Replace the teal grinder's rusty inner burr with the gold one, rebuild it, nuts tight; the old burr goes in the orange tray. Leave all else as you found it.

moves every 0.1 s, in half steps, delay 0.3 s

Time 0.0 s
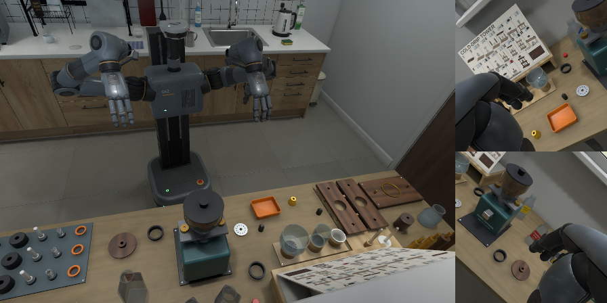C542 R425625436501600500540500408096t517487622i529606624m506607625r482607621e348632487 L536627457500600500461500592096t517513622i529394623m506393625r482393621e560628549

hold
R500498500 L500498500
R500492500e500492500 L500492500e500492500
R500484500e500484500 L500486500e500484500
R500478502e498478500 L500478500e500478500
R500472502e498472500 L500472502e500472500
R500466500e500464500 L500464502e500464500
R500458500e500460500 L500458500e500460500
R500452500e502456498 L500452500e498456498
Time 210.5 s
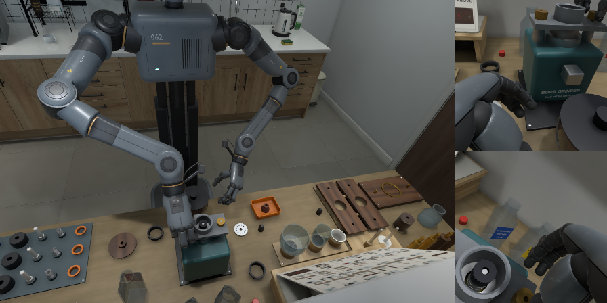C542 R487668349505600502527500404064t517503623i527584625m506584625r487540564e396596405 L511695411438576482463492592070t517496623i527410625m506410624r487460567e574617509

R519500493t500508502
R520500489t500511502
R517500481t500512501e521494495
R506500475t499513501
R495500470t498513501
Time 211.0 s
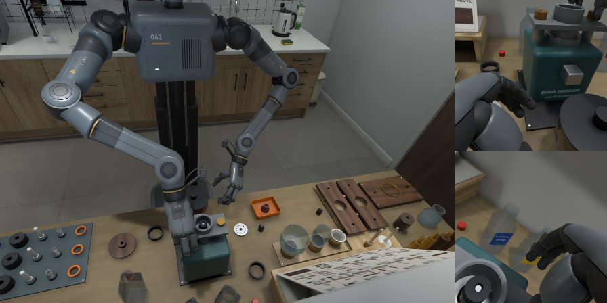C542 R490668346507600502527500404078t517495623i527589625m506590625r487540566e400597404 L510694411438576482463492593070t517496623i527410625m506410624r487460567e574617509

R483500472
R476502479t496508500
R470502491t495504500
R474500500t498498500
R481500511t500494500
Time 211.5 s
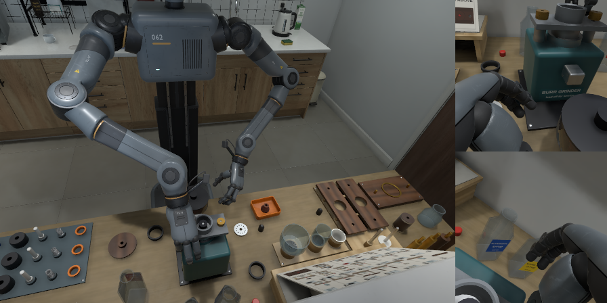C542 R490668340507600502527500404064t518509624i527589625m506590625r487540566e402596403 L511695411438576482463492592070t517496623i527410625m506410624r487460567e574617509

R489500518t501494500
R494500523t501494500
R502500526t502492499
R512500526t503491499
R522500523t504491499
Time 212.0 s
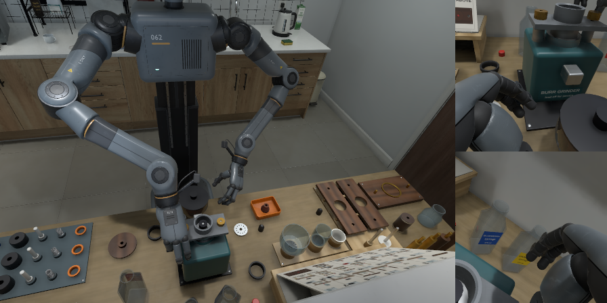C542 R484668342506600501527500404064t515510624i527589625m506590625r487540566e396596404 L510695410438576482463492593070t517496623i527410625m506410624r487460567e574617509

R533500515t506492500 L504500501
R537498504t508497500e527498494
R531498491t509501501
R523498482t509506501
R510500474t504508501
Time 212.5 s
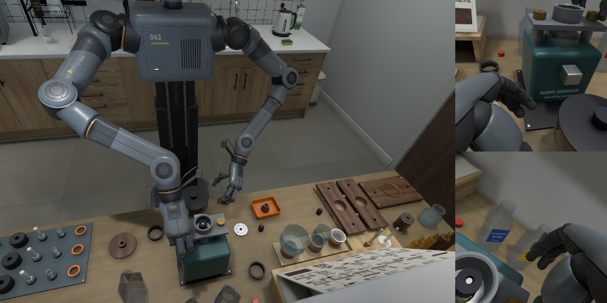C542 R488668346506600502527500404079t513495622i527589625m506590625r487540566e398596404 L510694411438577482463492593070t517496623i527410625m506410624r487460567e574617509

R496500474t500509501 L498500498
R485500482t498508501
R478500487t496506500 L496498501
R472500492t494503500
R471502498t492500500 L496500499
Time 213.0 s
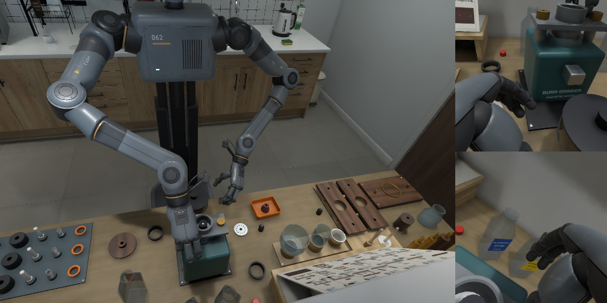C542 R491668341507600502527500404070t524503624i527589625m506590625r487540566e402596403 L511695411438576481463492592070t517496623i527410625m506410624r487460567e574617509

R477504508t491496500
R482504515t492493499
R494502523t494490499 L500498502
R504500524t498491499
R514500522t500492499
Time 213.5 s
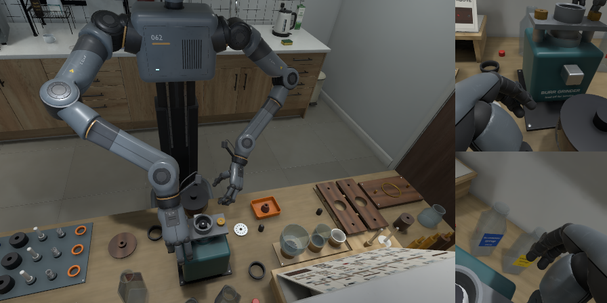C542 R485668341507600502526500404063t515510624i527589625m506590625r487540566e397596404 L510695410438576482463492593070t517496623i527410625m506410624r487460567e574617509

R519500517t503493500 L502500502
R518500513t506495500 L504500501
Rt508498501
Rt509502501
R508498501t509504501
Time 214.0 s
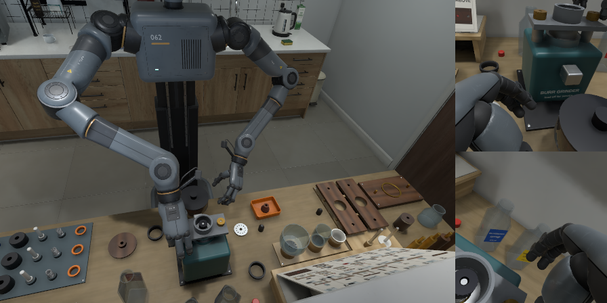C542 R486668345506600502527500404075t510498622i527589625m506590625r487540566e396596405 L510694410438577482463492593070t517496623i527410625m506410624r487460567e574617509

Rt509506501
Rt508508501
R506498497t507509501 L500502498
R505498495t505511501
Rt503512501
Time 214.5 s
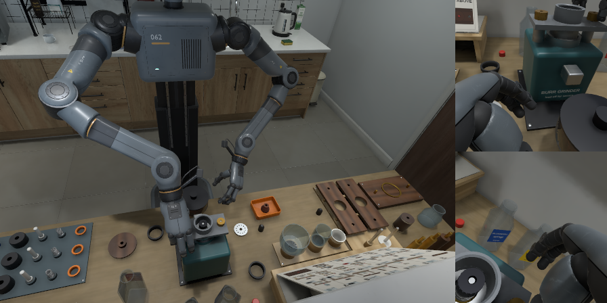C542 R487668346506600502527500404077t517496623i527589625m506590625r487540566e396597405 L511694411438576482463492593070t517496623i527410625m506410624r487460567e574617509

R511498492t502513501
R519498491t501514501e517494495
R520498487t501515501
R517498479t499516501
R506500475t497514500
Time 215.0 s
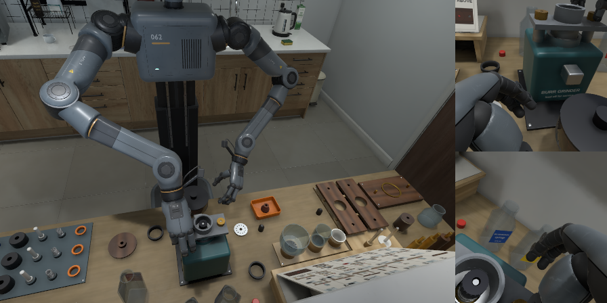C542 R489668347507600502527500404076t520498623i527589625m506590625r487540566e398596404 L510694411438576481463492592070t517496623i527410625m506410624r487460567e574617509

R496500474t495510500 L498500498
R487500482t496503499
R484498488t497494500
R483498495t499491500
R484500501t499491500
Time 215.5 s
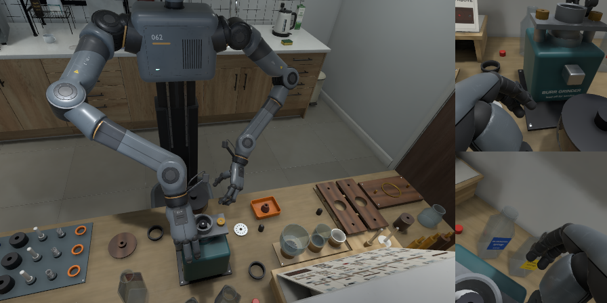C542 R490668341506600502527500404059t518514624i527589625m506590625r487540566e401596403 L511695410438576482463492592070t517496623i527410625m506410624r487460567e574617509

R485502508t499490500
R484502515t499489499
R487502522t498487499
R498502527t499485499
R510502527t501485499
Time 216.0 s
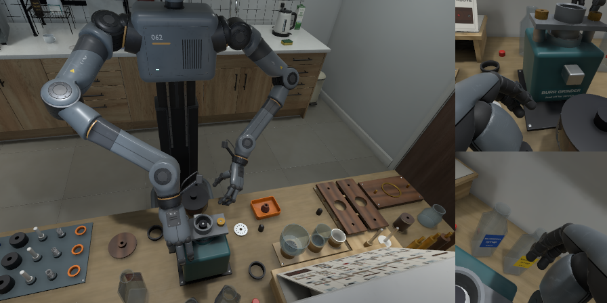C542 R486668341507600502527500404061t517512624i527589625m506590625r487540566e397595404 L511695410438576482463492593070t517496623i527410625m506410624r487460567e574617509

R520500523t503488499
R528500514t505493499
R531500505t506498500 L504500501
R526498496t506503501
R518498485t505507501e521494495
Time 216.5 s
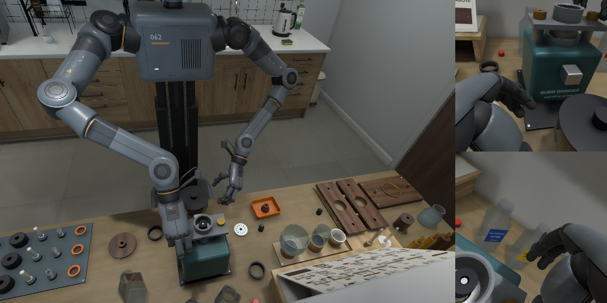C542 R487668345506600502527500404079t513494622i527589625m506590625r487540566e397597405 L510695411438576482463492593070t517496623i527410625m506410624r487460567e574617509

R509500478t502509501 L500500498
R498500476t500510501
R488500478t497509501
R481500481t495509501 L496500499
R474500488t493508500 L496500499
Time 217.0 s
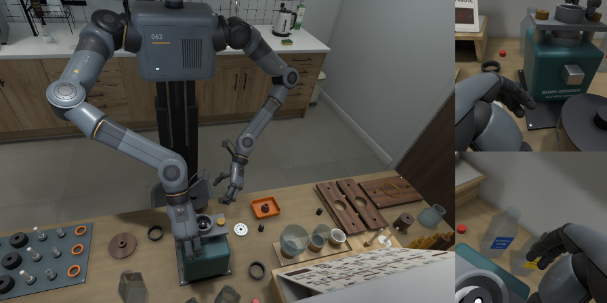C542 R492668343507600502527500404075t523498623i527589625m506590625r487540566e402596403 L511695411438576481463492592070t517496623i527410625m506410624r487460567e574617509

R466502491
R468504501t490501500
R476502514t490496500 L496498499
R487502520t493492500
R504500524t496492499 L503498504
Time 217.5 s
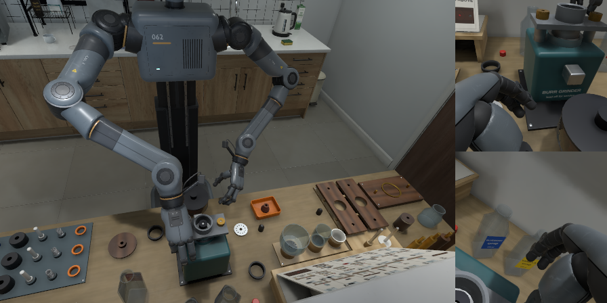C542 R487668340507600502526500404061t519513624i527590625m506590625r487540566e398596404 L511695410438576482463492592070t517496623i527410625m506410624r487460567e574617509

R513500520t499493499 L505500503
R521500515t502494499
R526500510t505495500
R529498506t508498501 L502500502
R530496497t511501501
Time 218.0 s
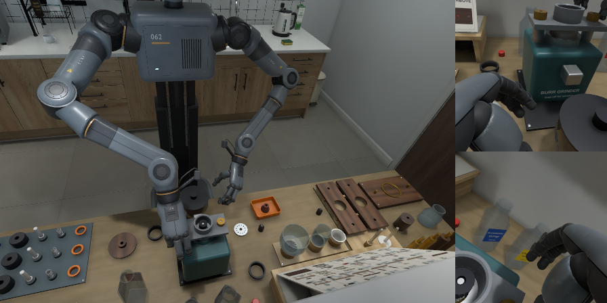C542 R486668345506600502527500404071t508503622i527590625m506590625r487540566e396596405 L510694410438576482463492593070t517496623i527410625m506410624r487460567e574617509

R529496489t513504502e523496494
R523498480t515508502e523494492
R518498471t514512502
R499498468t507516501
R480500477t501513500 L497502494
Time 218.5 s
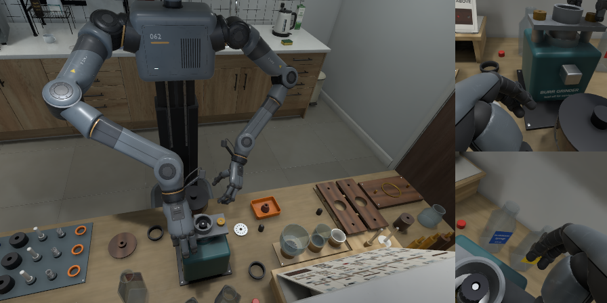C542 R490668345507600502528500404081t517492622i527590625m506590625r487540566e400596404 L510694411438577481463493593070t517496623i527410625m506410624r487460567e574617509

R472500490t497505500
R472498500t494498500 L492498501
R479498509t492494500 L498498502
R484500515t492490500
R493502519t493487500
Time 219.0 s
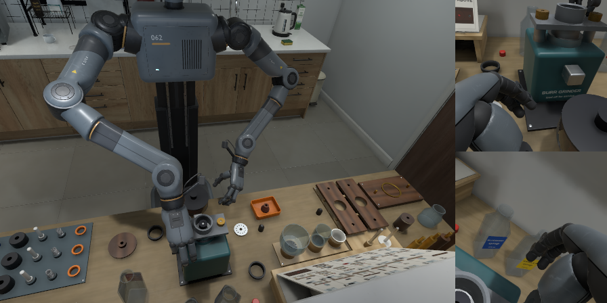C542 R487668340507600502527500404061t523512624i527590625m506590625r487540566e399596403 L510695410438577482463492592070t517496623i527410625m506410624r487460567e574617509

R500502524t496486499
R512502526t499487499 L501498504
R520500521t502490499
R518498513t504494500 L502500502
R513498504t506499500
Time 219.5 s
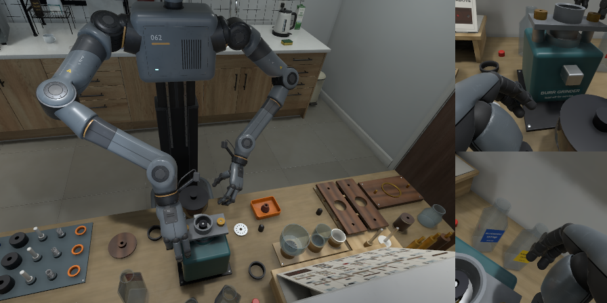C542 R485668344506600502527500404072t511502623i527590625m506590625r487540566e396596405 L510694410438577482463492593070t517496623i527410625m506410624r487460567e574617509

Rt505503501
Rt505506501
Rt505508501
Rt505510501
R512500498t505511501
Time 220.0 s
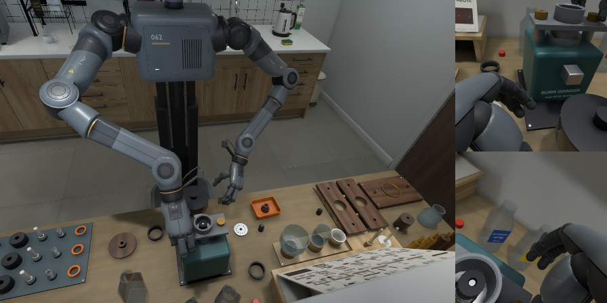C542 R487668346506600502527500404079t515494622i527590625m506590625r487540566e397597404 L510694411438576482463492593070t517496623i527410625m506410624r487460567e574617509

R519500495t504511501
R522498488t504512501
R517498479t502514501
R508500474t500514500
R498500474t497512500
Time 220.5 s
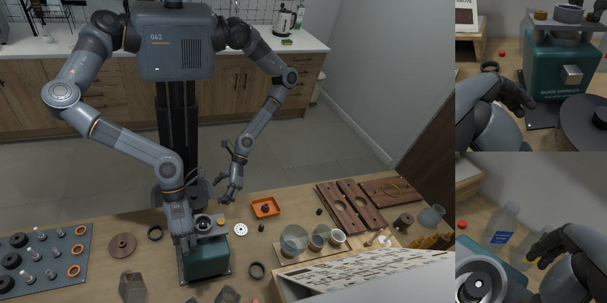C542 R490668346507600502527500404076t520498623i527590625m506590625r487540566e399597404 L511694411438576481463492593070t517496623i527410625m506410624r487460567e574617509

R487500480t496506500e501490496 L498500498
R482498487t496499500
R481498493t497494500
R482500501t499492500
R485502508t499491500
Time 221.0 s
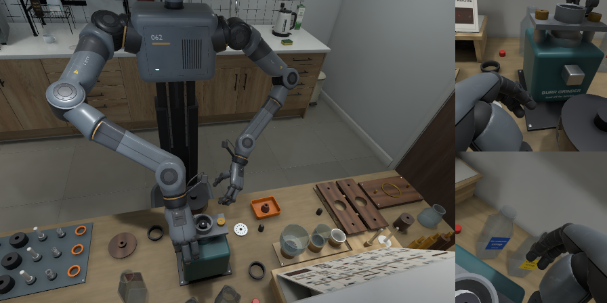C542 R489668341507600502527500404062t518512624i527590625m506590625r487540566e401596403 L511695410438576482463492592070t517496623i527410625m506410624r487460567e574617509

R486502514t498489500
R489502522t498487499
R498502527t498485499
R510502527t501485499
R520500523t503487499
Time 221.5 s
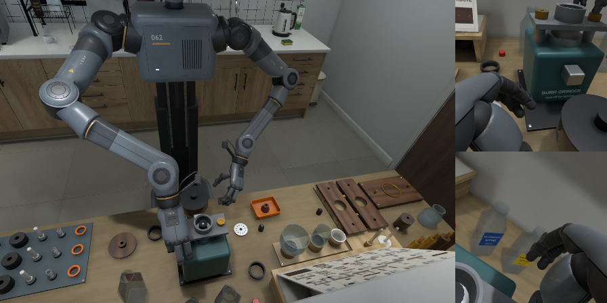C542 R485668341506600502527500404062t515511624i527590625m506590625r487540566e396595404 L511695410438576482463492593070t517496623i527410625m506410624r487460567e574617509

R521500517t505490499
R515498508t507497500 L504500501
Rt505502501
Rt503505501 L500500500
R498500498t502507501
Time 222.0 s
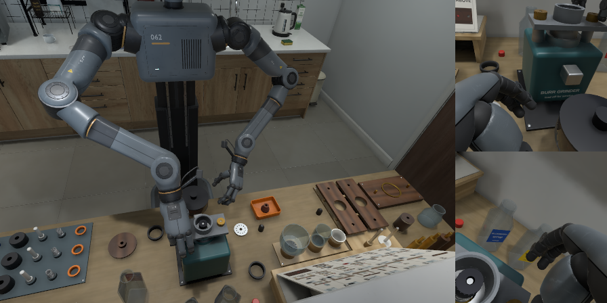C542 R487668346506600502527500404080t516493622i527590625m506590625r487540566e397596404 L511695411438576482463492593070t517496623i527410625m506410624r487460567e574617509

R506500497t502509501 L498500500
R515500496t501510501
R521500491t501511501
R520500483t502513501
R510500474t501514501
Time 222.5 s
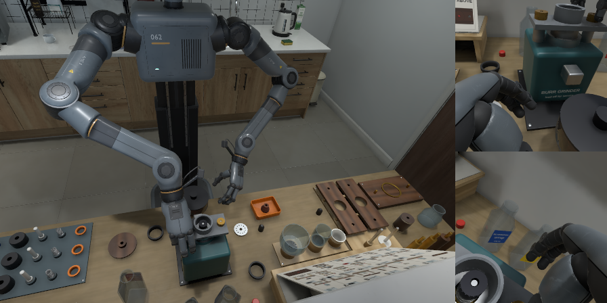C542 R488668346506600502527500404078t517495623i527590625m506590625r487540566e398597404 L510694411438576481463492593070t517496623i527410625m506410624r487460567e574617509

R500500472t498515500
R488500476
R479500483t495505500
R474500492t496499500
R478500499t497495500e480490501
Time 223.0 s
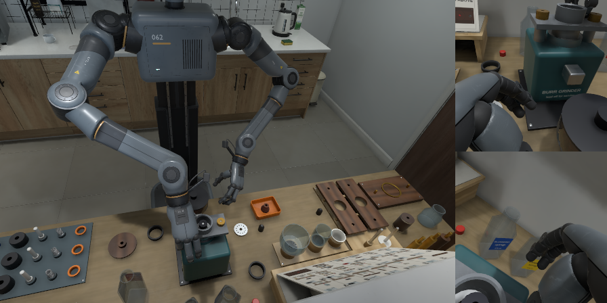C542 R491668342506600502527500404064t520509623i527590625m506590625r487540566e402597404 L511695411438576482463492592070t517496623i527410625m506410624r487460567e574617509

R483500509t498493500 L500500500
R488500514t498491500
R493500519t498488500
R500500524t499487500
R508502527t501485499
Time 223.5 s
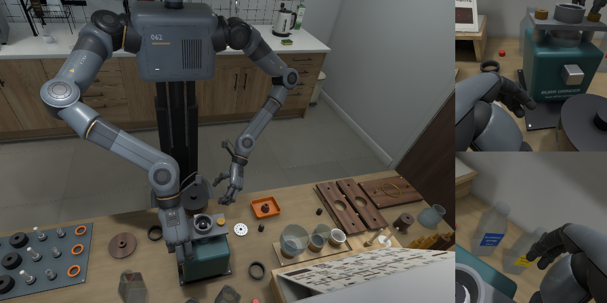C542 R486668341507600502527500404061t516512624i527590625m506590625r487540566e397595404 L511695410438576482463492593070t517496623i527410625m506410624r487460567e574617509

R518500523t503485499
R520500521t505483499
Rt507481499 L505498503
R515500518t509480498
Rt511479498
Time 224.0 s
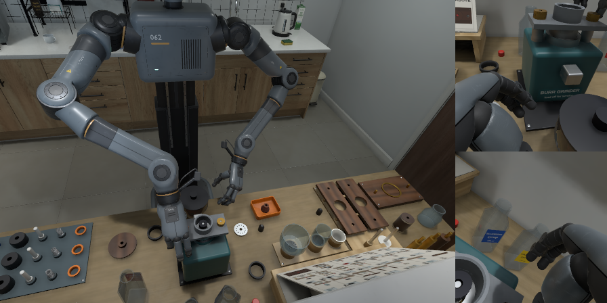C542 R485668343506600501527500404062t510511624i527590625m506590625r487540566e396596404 L510695410438577482463492593070t517496623i527410625m506410624r487460567e574617509

Rt510486499i500498500m500498500
R507496505t507499500i499492500m500493500
R498490490t507504500i499488500m500488500
R499480508500494500500t506507500i499489500m500489500
R504476540499486504500t504509500i500495500m500495500 L500500500
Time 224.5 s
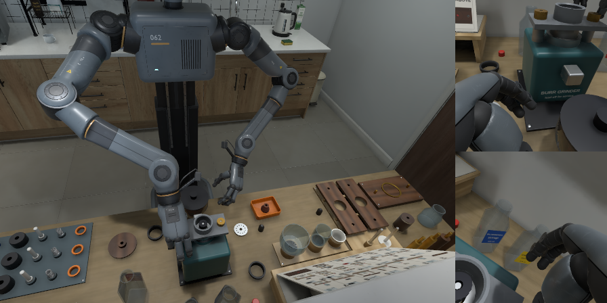C542 R485668343506600502528500404062t511508623i527587625m506587625r487540566e396596404 L510695410438577482463492593070t517496623i527410625m506410624r487460567e574617509

R505492556497478507500t502503500i500497500m500497500e476486502
R502510552497474507500t501499500i500499500e480492503
R498518537499478506500t501504500i500497500m500496499r500500499e488496502 L498500500
R495518521499484504500t501499500i500499500m500499500r500500501
R497510509498490502500t501505500i500498500m500498500r500500499
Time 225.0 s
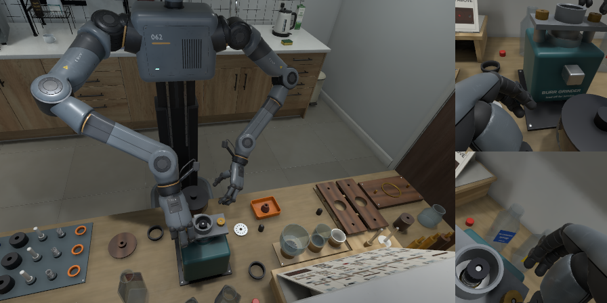C542 R486666352502600500542499409044t516516623i526576625m506577625r487540566e392593404 L511695411438576481463492592070t517496623i527410625m506410624r487460567e574617509

Rt500500501i500501500m500501500r500500501
Rt499500500m500501500
hold
R502500500t500503500i500498500m500499500 L502500502
Rt500505500i500495500m500495500
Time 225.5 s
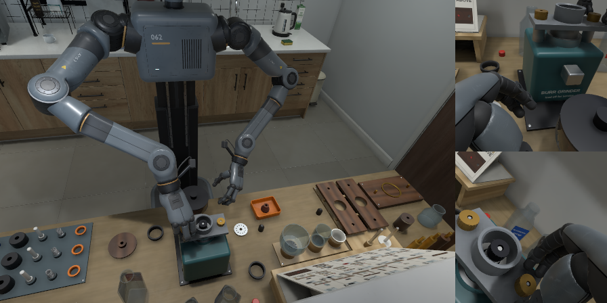C542 R485668354500600499549500413042t517518624i526575625m506576624r487540567e391593405 L510695410438576482463492593070t517496623i527410625m506410624r487460567e574617509

Rt500505500
Rt500505500i500495500m500495500
Rt500504500i500495500m500495500 L498498500
Rt500504500i500495500m500495500
Rt500504500i500495500m500495500
Rt500504500i500495500m500495500
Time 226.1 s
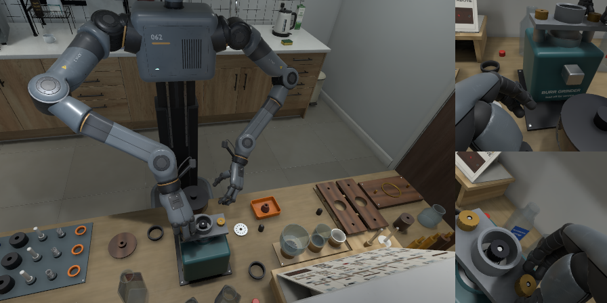C542 R485668354500600499549500413030t517523624i526570625m506570624r487540567e391593405 L511695411438576482463492593070t517496623i527410625m506410624r487460567e574617509

Rt500504500i500495500m500495500
Rt500502500i500499500m500495500
Rt500500499m500495500
Rt501507498i500495499m500498499r500500499
Rt501514496i499491497m500496497r500500497
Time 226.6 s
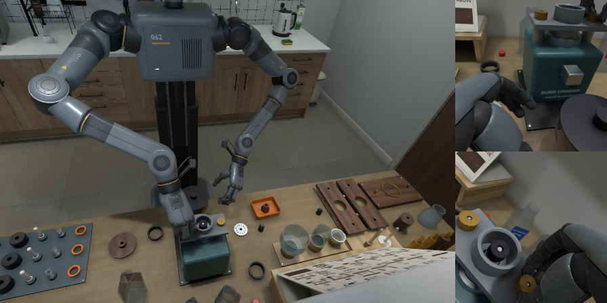C542 R485668354500600499549500413019t517528624i525564625m506563625r487540567e391593405 L511694411438576482463492593070t517496623i527410625m506410624r487460567e574617509

Rt502517496i499490497m500494497
Rr500500497
Rr500500497
Rr500500497 L500500500
Rr500500497
hold
